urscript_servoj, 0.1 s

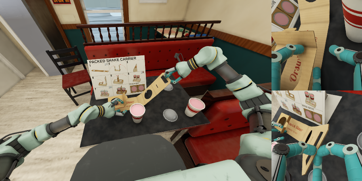R joints 60 61 -40 98 -108 91 -82, 543 -293 203, 34 58 -74, 4 -79 -61, 0, tips 0 -9 132, 6 5 131, -5 5 132. L joints 47 42 -69 122 -150 54 -80, 470 19 41, 41 -69 -60, -82 -56 8, 57, tips 0 36 146, 32 -18 146, -31 -18 147. Torso joints 348. Base. Camera 104 -15 565, 70 -12 -71, -17 -99 0
servoj([1.0406, 1.0641, -0.7059, 1.7153, -1.8827, 1.5895, -1.4285]) # right
rq_move(255) # right
set_thumb([0.000, -0.009, 0.132]) # right
set_index([0.006, 0.005, 0.131]) # right
set_middle([-0.005, 0.005, 0.132]) # right
servoj([0.8260, 0.7299, -1.2073, 2.1307, -2.6214, 0.9341, -1.3931]) # left
rq_move(152) # left
set_thumb([0.000, 0.036, 0.146]) # left
set_index([0.032, -0.018, 0.146]) # left
set_middle([-0.031, -0.018, 0.147]) # left
set_torso([0.348])
set_base([0.000, 0.000, 0.0000])

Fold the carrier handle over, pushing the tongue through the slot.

servoj([1.0530, 1.0581, -0.7125, 1.7245, -1.8967, 1.5958, -1.4150]) # right
rq_move(213) # right
set_thumb([0.000, 0.013, 0.112]) # right
set_index([-0.020, -0.012, 0.100]) # right
set_middle([0.020, -0.012, 0.100]) # right
servoj([0.8127, 0.7302, -1.2062, 2.1198, -2.6128, 0.9167, -1.3921]) # left
rq_move(137) # left
set_thumb([0.000, 0.037, 0.146]) # left
set_index([0.032, -0.018, 0.147]) # left
set_middle([-0.045, -0.021, 0.148]) # left
set_base([0.000, 0.000, 0.0001])
